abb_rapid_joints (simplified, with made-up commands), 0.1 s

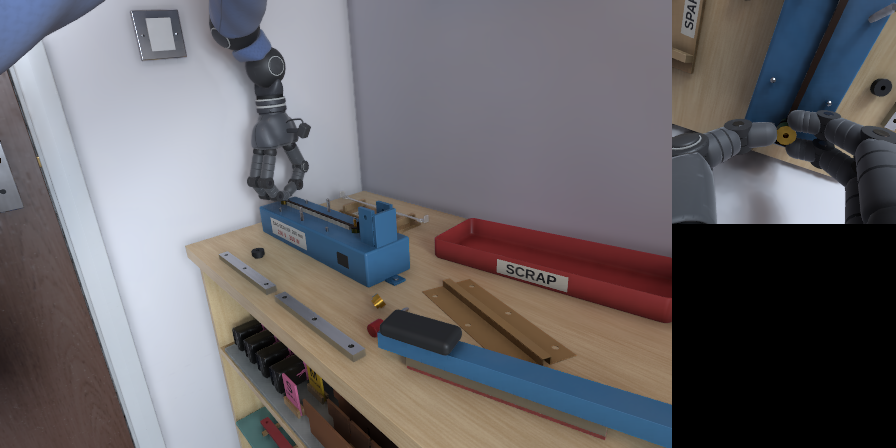R joints 124 -5 -118 88 -60 34 -12, 727 224 75, 0 0 -100, -96 -27 0, 8, tips 0 -18 158, 15 13 160, -15 13 160. Torso joints 455. Camera 263 -570 339, 56 75 -35, 77 -62 -10
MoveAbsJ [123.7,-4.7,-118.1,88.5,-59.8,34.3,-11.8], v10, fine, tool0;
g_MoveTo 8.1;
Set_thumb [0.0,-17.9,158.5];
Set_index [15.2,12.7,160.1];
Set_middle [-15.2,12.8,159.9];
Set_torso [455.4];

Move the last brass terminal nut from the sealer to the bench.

MoveAbsJ [124.5,-5.0,-119.3,88.7,-58.1,34.9,-15.5], v50, fine, tool0;
g_MoveTo 0.0;
Set_thumb [0.0,-15.8,157.4];
Set_index [15.2,9.2,158.6];
Set_middle [-15.2,10.3,158.7];
Set_torso [456.6];
